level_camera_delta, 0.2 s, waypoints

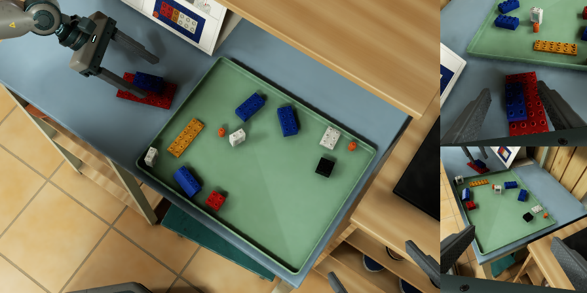R 232 896 123, -28 65 71, 93 0 36, 128. L -185 1094 573, 71 68 -19, -26 0 -97, 78. Camera 1140, -2 94 35, 100 2 0

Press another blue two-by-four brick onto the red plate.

R500500500 L535470489500493500500
